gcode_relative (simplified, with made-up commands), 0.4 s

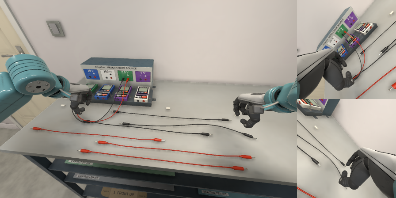R 502 -290 115, 0 -9 -100, 100 -1 0, 10, tips 17 29 106, 18 64 108, 7 44 74. L 504 293 114, 0 9 -100, -100 0 0, 9, tips 18 -30 106, 18 -65 108, 6 -43 74. Base. Head 6 38. Camera 192 7 424, 79 8 -61, 10 -100 0

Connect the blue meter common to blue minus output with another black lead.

T1 G91 G1 X0.0 Y0.0 Z0.0 A0.0 B0.0 C0.0 S9.6
T2 G91 G1 X0.0 Y0.0 Z0.0 A0.0 B0.0 C0.0 S9.9
M100 (base) -3.9 -8.9 0.0
